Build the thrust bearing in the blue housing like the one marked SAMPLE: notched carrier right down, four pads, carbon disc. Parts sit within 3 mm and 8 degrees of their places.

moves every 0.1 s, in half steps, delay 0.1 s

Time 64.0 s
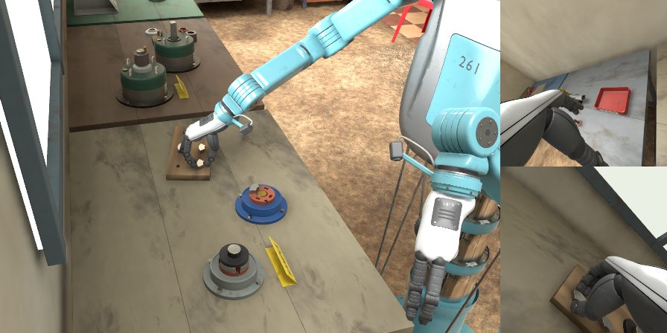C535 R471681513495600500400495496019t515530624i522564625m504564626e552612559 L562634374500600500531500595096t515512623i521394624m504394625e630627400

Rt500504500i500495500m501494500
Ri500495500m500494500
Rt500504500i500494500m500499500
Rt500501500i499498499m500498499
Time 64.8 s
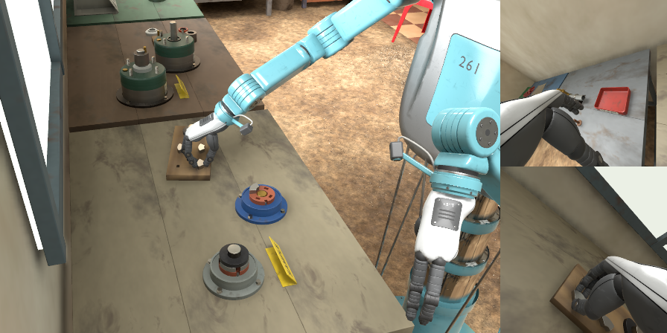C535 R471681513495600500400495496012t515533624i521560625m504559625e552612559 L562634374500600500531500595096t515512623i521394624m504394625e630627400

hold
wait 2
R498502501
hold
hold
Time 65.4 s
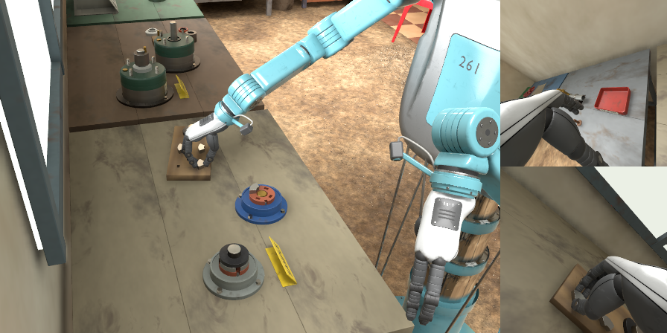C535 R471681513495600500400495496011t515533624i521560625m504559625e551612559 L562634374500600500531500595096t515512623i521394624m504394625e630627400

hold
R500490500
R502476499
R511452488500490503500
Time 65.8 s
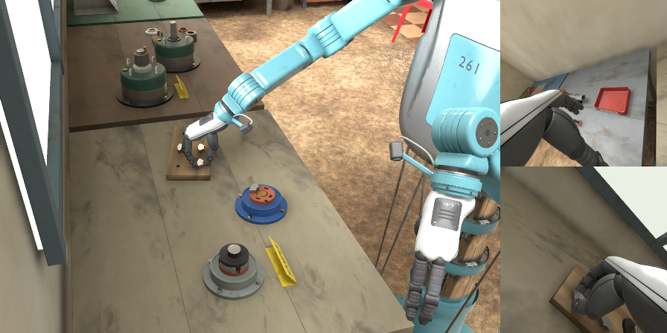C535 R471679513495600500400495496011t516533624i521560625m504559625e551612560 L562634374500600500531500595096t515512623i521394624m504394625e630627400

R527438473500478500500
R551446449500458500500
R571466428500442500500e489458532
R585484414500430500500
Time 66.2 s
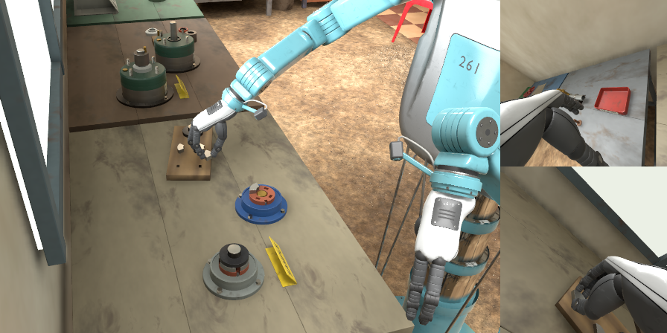C535 R480669503495600499405495469011t516533624i521560625m504559625e551604567 L562634374500600500531500595096t515512623i521394624m504394625e630627400

R590494408500424500500t499505499
R595500404499422498500
R592500406499424498500
R577500420499436498500
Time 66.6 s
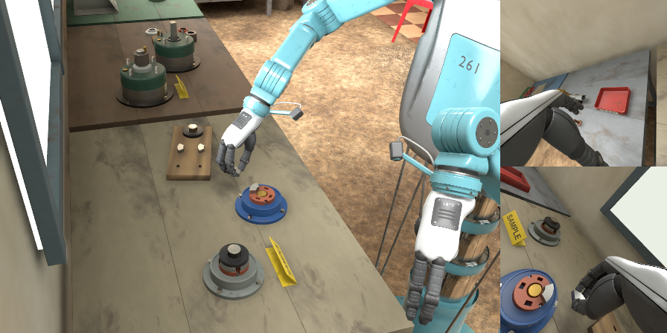C535 R499668484496600497434495425011t515532624i521559625m504559625e546600567 L562634374500600500531500595096t515512623i521394624m504394625e630627400

R558502438499450498500
R536506461499468498500
R516510482499484498500
R506510495
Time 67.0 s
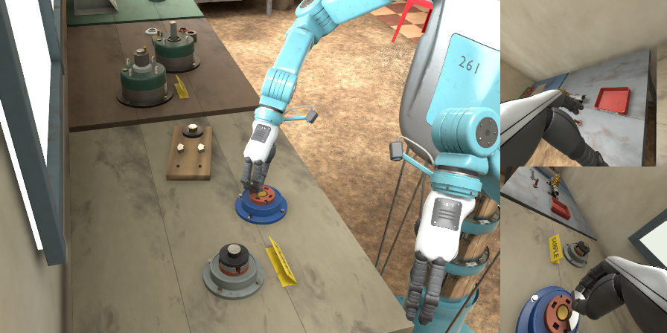C535 R507669475498600496455495411011t515532624i521559625m504559625e543601564 L562634374500600500531500595096t515512623i521394624m504394625e630627400

R500508497
R500504500
hold
hold
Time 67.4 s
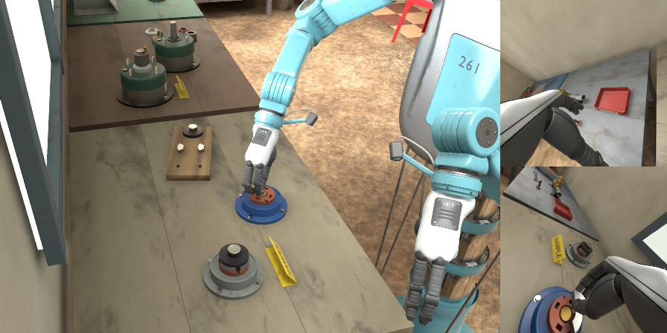C535 R508670475498600495455495411011t515532624i521559625m504559625e543601563 L562634374500600500531500595096t515512623i521394624m504394625e630627400

hold
R500508500500502500500
R500514500500504500500
R500516500
R500512500
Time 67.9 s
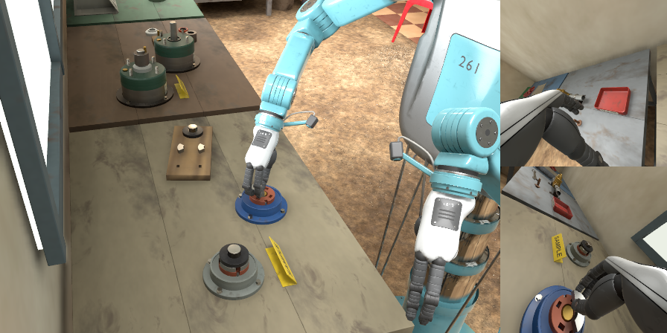C535 R508672475498600495454495411011t515532624i521559625m504559625e544603563 L562634374500600500531500595096t515512623i521394624m504394625e630627400

R500512500
R500510500
R500508500
hold
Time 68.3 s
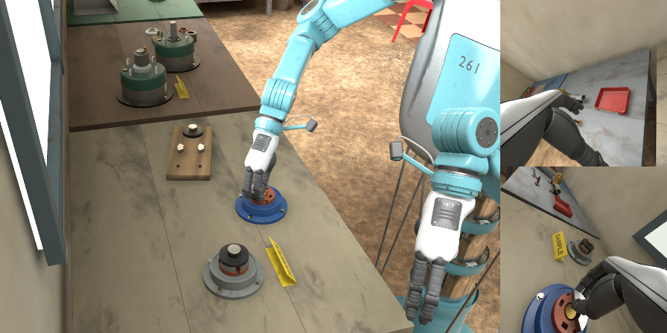C535 R508674475498600495454495411011t515532624i521559625m504559625e544604562 L562634374500600500531500595096t515512623i521394624m504394625e630627400

R500502500
hold
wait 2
R500502500t500503500i500498500m500499500
Rt501500500i500499500m500499500
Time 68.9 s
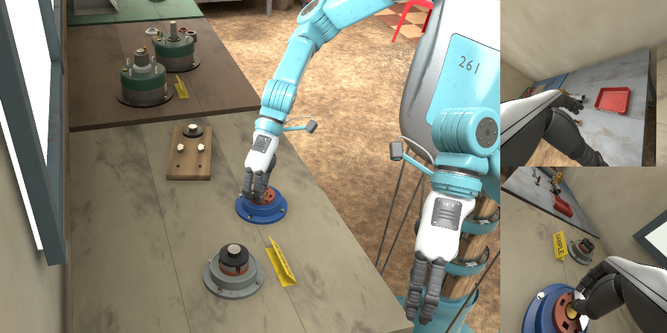C535 R508675475498600495454495411012t515532624i521559626m504559626e544604562 L562634374500600500531500595096t515512623i521394624m504394625e630627400

Rt500499500i500501500m500501500
R501498502t500498500i500502500m500502500
R501492502t500497500i500503500m500503500
R498484501t500497500m500503500
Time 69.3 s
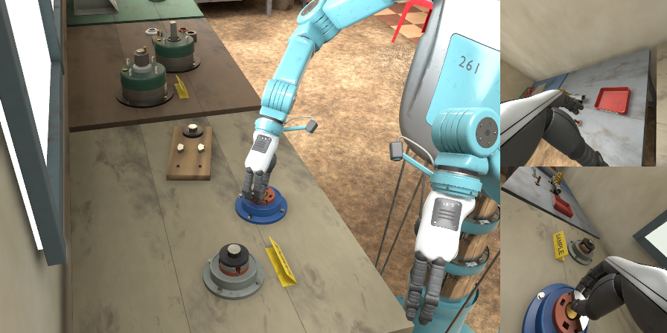C535 R508674475498600495454495411016t515530624i521562626m504561626e544604562 L562634374500600500531500595096t515512623i521394624m504394625e630627400

R497476502500502500500t500499500i500503500m500503500
R493472511500506500500
R478480533500518500500
R461490557500530500500
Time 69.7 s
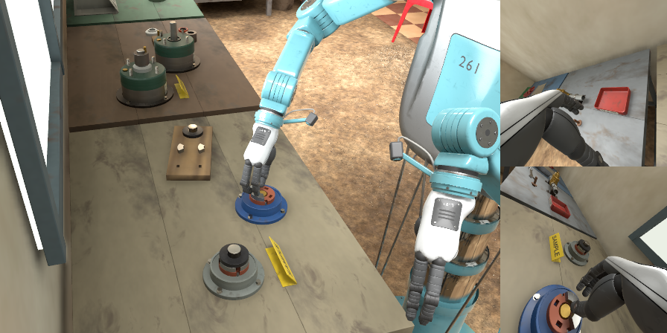C535 R506669478498600495449495414020t515529624i522564626m504564626e544600565 L562634374500600500531500595096t515512623i521394624m504394625e630627400

R441496586500546500500
R427498607500558500500
R418500619501564502500
R418500622501564502500
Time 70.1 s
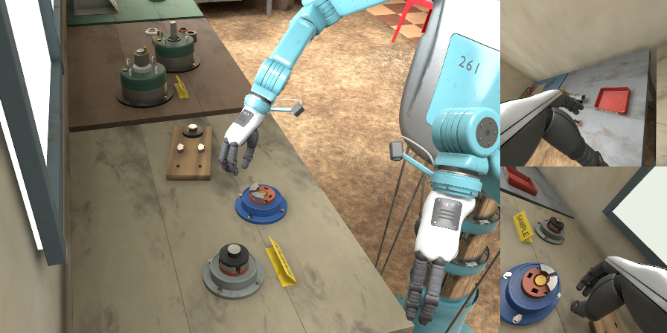C535 R492669499496600497421495439020t515529624i522565626m504564626e549595573 L562634374500600500531500595096t515512623i521394624m504394625e630627400

R418502622501566502500
R418502619500566500500
R427504607500558500500
R437510591501548502500
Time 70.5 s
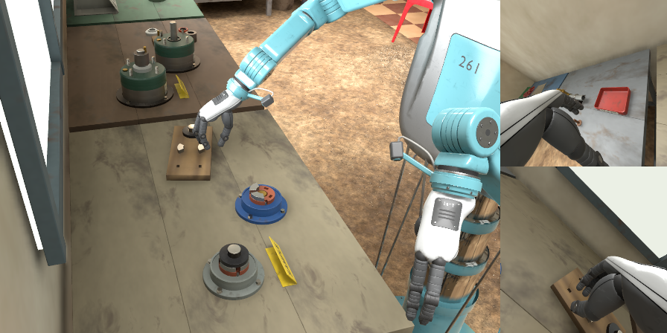C535 R476669523495600498402495480020t515529624i522565626m504564626e552595575 L562634374500600500531500595096t515512623i521394624m504394625e630627400

R459522561503534500500
R478530533503520500500
R492528512
R498520504500502500500
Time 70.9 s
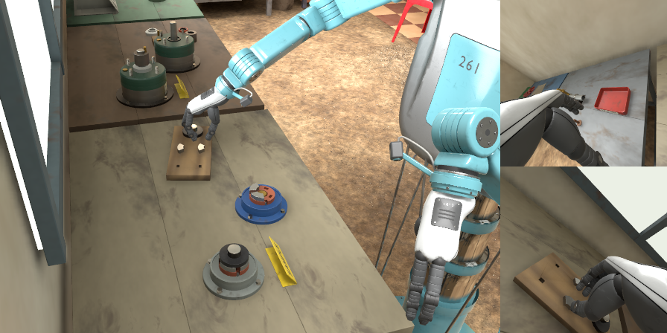C535 R470674532495600500400495496020t515529624i522565626m504564626e553600572 L562634374500600500531500595096t515512623i521394624m504394625e630627400

R500512500
hold
hold
hold
R499508498
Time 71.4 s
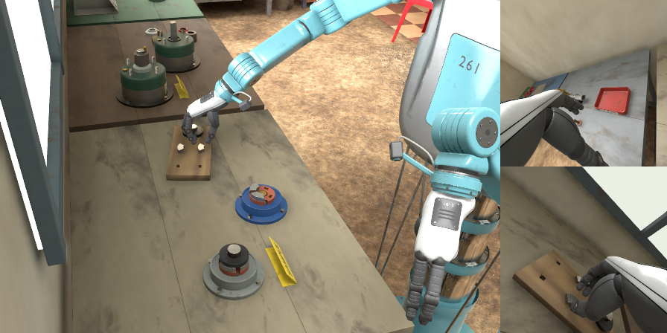C535 R470675532495600500400495497020t515529624i522565626m504564626e553601571 L562634374500600500531500595096t515512623i521394624m504394625e630627400

R499516498
R499522498
R502522499
R500518500
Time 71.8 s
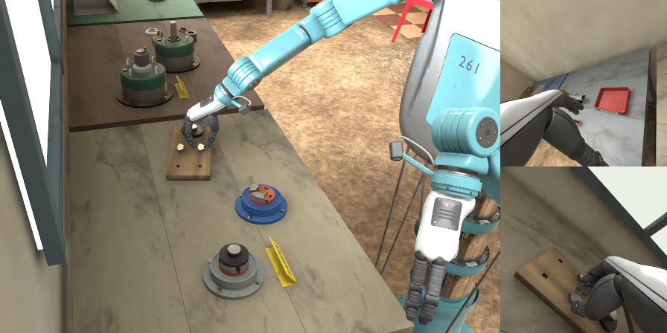C535 R470679532495600500400495497020t515529624i522565626m504564626e553604569 L562634374500600500531500595096t515512623i521394624m504394625e630627400

R500512500
R500508500
hold
hold
Rt501503500i500495499m500496499
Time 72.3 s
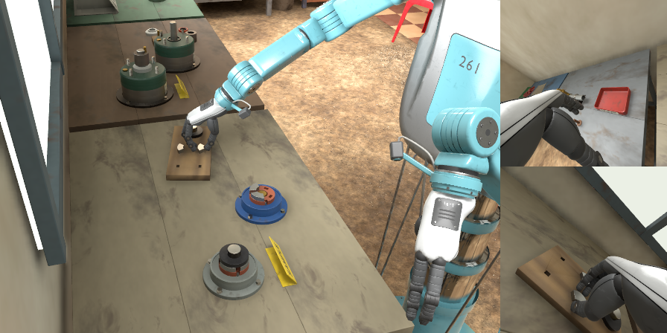C535 R470681532495600500400495496020t515530624i522565626m504564626e553605569 L562634374500600500531500595096t515512623i521394624m504394625e630627400

Rt500505500i500493499m500494499
Rm500494500
Rt500505500i500498500m500495500
Rt501503499m500500499
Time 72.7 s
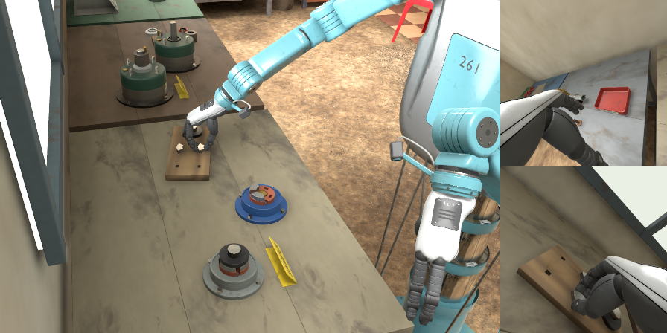C535 R470681532495600500400495496012t515532625i522560626m504559626e553605569 L562634374500600500531500595096t515512623i521394624m504394625e630627400

Rt501505498i499497499m500499499
hold
Rt500506499i499495499m501497499
hold
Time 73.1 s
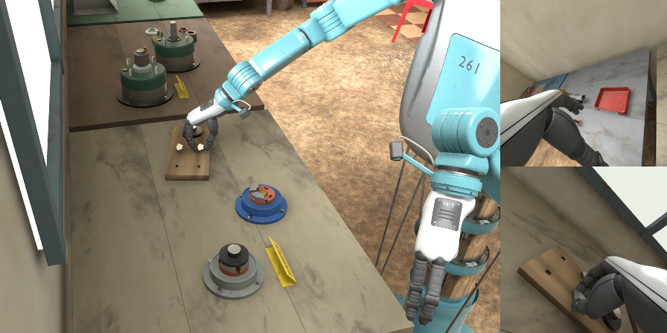C535 R470681532495600500400495496012t515533624i521560626m504560625e553605569 L562634374500600500531500595096t515512623i521394624m504394625e630627400

hold
hold
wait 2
R501490502
R502476499500498500500e495478517
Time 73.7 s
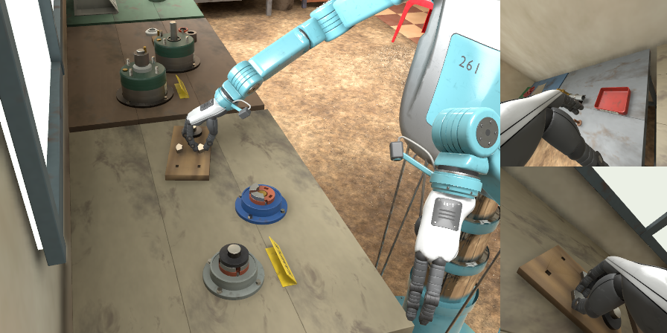C535 R470680532495600500400495496012t515533625i521560626m505560626e553604569 L562634374500600500531500595096t515512623i521394624m504394625e630627400

R510452487500488500500
R526438469500474500500
R551444442500450500500
R571464415500430500500
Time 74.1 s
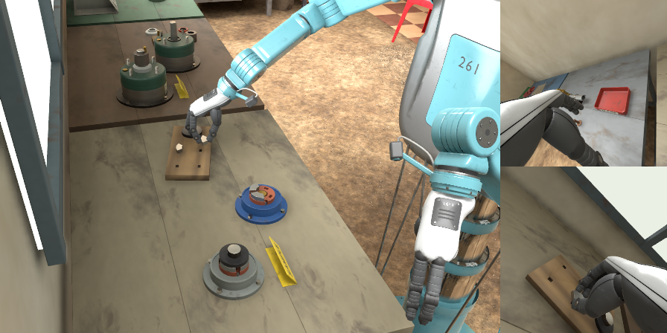C535 R475670525495600499403495478011t515533625i521560626m505560625e551594576 L562634374500600500531500595096t515512623i521394624m504394625e629627400

R585484399500416500500
R590496392499408498500
R590500395499410498500
R585498401499412498500
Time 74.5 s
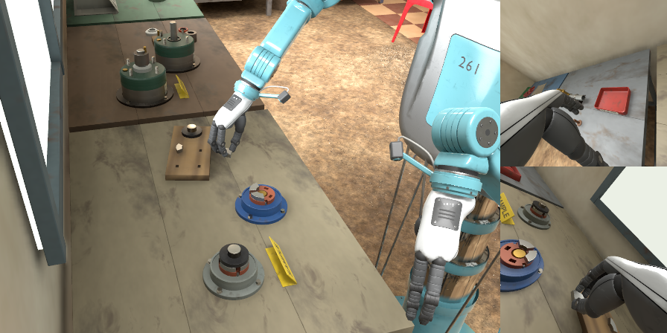C535 R493668504497600497434495425011t515533625i521560626m505559625e544584575 L562634374500600500531500595096t515512623i521394624m504394625e629627400

R583500403499414498500
R581498402498414501500
R573500411500412500500
R558498428499410498500
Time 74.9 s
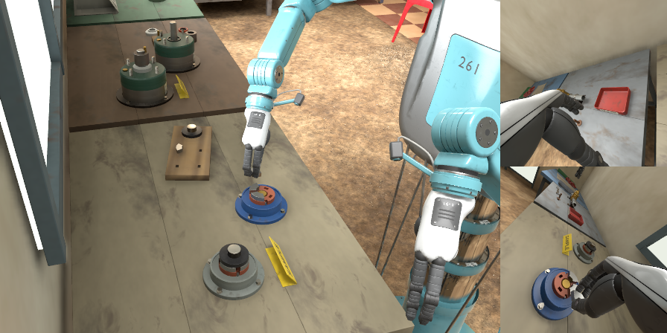C535 R509668485499600496489496401011t515533625i521560626m505559625e538589568 L562634374500600500531500595096t515512623i521394624m504394625e629627400

R540498450499410498500
R519498472497408500500
R507498489499406498500
R500498497499406498500
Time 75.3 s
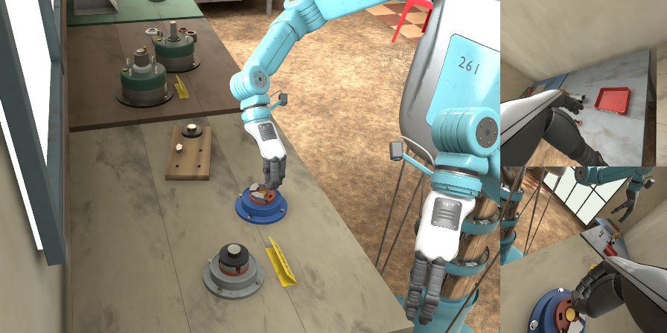C535 R514668478503600496551495414011t515533625i521560626m505559625e534598555 L562634374500600500531500595096t515512623i521394624m504394625e629627400

R499500498500416500500
R499502498501430502500
R498506501501452502500
R498510501500474500500
